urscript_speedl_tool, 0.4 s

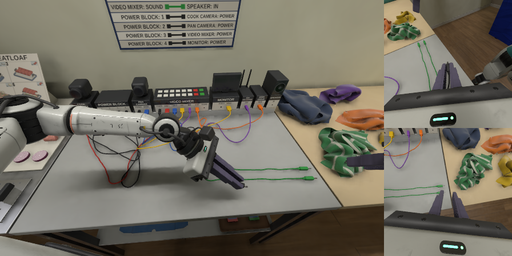R 435 339 212, 11 87 49, 98 0 -22, 28. L 132 421 201, 74 62 -24, -32 1 -95, 11. Base. Head 13 45. Camera 505, 0 71 71, 100 0 0

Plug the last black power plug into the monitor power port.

speedl(in_tool([0.000, 0.000, 0.000, 0.00, 0.00, 0.00]), a=5) # right
rq_move(200) # right
speedl(in_tool([0.053, -0.040, 0.013, 0.62, -0.01, -0.49]), a=5) # left
rq_move(255) # left
set_base([0.000, 0.000, 0.000])
set_head([0.00, 0.00])
